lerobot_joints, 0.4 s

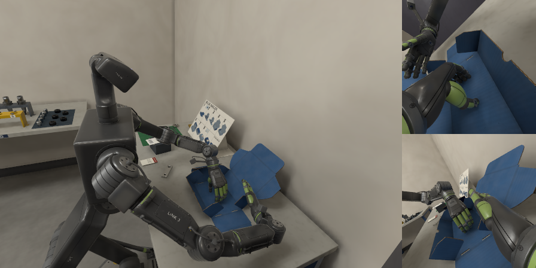R joints 48 28 -49 46 137 -85 -38, 489 -115 902, -61 72 -33, 67 69 26, 28, tips 56 104 74, 26 140 101, 4 153 101, -18 145 97, -38 122 87. L joints 49 26 -64 89 74 -62 -35, 451 8 818, 0 0 -100, -9 100 0, 58, tips 15 -10 125, 21 -83 126, 4 -83 125, -12 -83 121, -28 -85 109. Torso joints 431. Base. Camera 96 -727 1569, 30 84 -45, 95 -31 5
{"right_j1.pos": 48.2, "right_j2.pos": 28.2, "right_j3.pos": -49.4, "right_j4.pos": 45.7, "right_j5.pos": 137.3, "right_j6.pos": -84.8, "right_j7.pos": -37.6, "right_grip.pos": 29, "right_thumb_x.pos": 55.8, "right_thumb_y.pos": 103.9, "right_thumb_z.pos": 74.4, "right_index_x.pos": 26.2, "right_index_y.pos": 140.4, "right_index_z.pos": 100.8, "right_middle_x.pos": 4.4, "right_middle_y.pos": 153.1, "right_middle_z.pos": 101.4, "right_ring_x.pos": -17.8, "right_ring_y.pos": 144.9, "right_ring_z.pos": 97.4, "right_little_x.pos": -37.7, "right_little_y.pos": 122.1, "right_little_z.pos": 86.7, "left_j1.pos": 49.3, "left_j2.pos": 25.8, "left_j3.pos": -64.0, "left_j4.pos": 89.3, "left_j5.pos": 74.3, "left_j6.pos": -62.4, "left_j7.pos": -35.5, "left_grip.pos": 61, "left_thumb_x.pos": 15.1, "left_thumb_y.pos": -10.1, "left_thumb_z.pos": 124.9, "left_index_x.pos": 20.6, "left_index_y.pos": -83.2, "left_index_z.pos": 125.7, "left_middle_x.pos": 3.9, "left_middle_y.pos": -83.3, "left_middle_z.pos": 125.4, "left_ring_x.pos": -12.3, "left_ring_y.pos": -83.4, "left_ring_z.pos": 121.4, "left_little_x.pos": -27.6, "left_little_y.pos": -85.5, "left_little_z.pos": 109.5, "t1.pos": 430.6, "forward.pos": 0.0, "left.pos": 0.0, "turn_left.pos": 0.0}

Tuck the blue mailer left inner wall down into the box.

{"right_j1.pos": 47.5, "right_j2.pos": 28.7, "right_j3.pos": -49.7, "right_j4.pos": 46.2, "right_j5.pos": 133.8, "right_j6.pos": -89.9, "right_j7.pos": -48.4, "right_grip.pos": 29, "right_thumb_x.pos": 55.9, "right_thumb_y.pos": 103.7, "right_thumb_z.pos": 74.6, "right_index_x.pos": 27.0, "right_index_y.pos": 143.2, "right_index_z.pos": 97.2, "right_middle_x.pos": 4.4, "right_middle_y.pos": 153.2, "right_middle_z.pos": 101.4, "right_ring_x.pos": -17.8, "right_ring_y.pos": 144.7, "right_ring_z.pos": 97.7, "right_little_x.pos": -40.6, "right_little_y.pos": 123.1, "right_little_z.pos": 83.7, "left_j1.pos": 48.4, "left_j2.pos": 25.8, "left_j3.pos": -64.1, "left_j4.pos": 88.3, "left_j5.pos": 74.7, "left_j6.pos": -61.5, "left_j7.pos": -36.9, "left_grip.pos": 43, "left_thumb_x.pos": 15.7, "left_thumb_y.pos": -23.9, "left_thumb_z.pos": 123.4, "left_index_x.pos": 21.2, "left_index_y.pos": -76.1, "left_index_z.pos": 125.0, "left_middle_x.pos": 3.9, "left_middle_y.pos": -79.6, "left_middle_z.pos": 124.9, "left_ring_x.pos": -12.2, "left_ring_y.pos": -83.0, "left_ring_z.pos": 121.4, "left_little_x.pos": -27.6, "left_little_y.pos": -85.4, "left_little_z.pos": 109.5, "t1.pos": 430.2, "forward.pos": 0.0, "left.pos": 0.0, "turn_left.pos": 0.0}
